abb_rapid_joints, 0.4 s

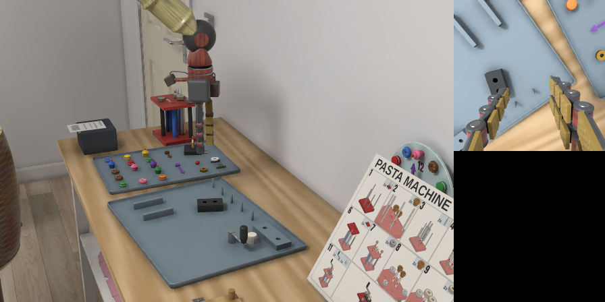R joints 25 29 30 75 0 46 18, 622 -276 161, 0 0 -100, 68 73 0, 56. Torso joints 311. Base. Camera -209 -1566 745, 54 76 -37, 81 -58 -1
MoveAbsJ [25.2,28.8,29.9,75.2,0.4,45.6,17.6], vmax, fine, tool0;
g_MoveTo 55.5;
Set_torso [311.2];
Set_base [0.0,0.0,0.0];

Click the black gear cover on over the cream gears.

MoveAbsJ [31.4,33.7,31.2,73.0,-0.2,41.6,1.6], vmax, fine, tool0;
Set_base [0.1,0.0,0.0];
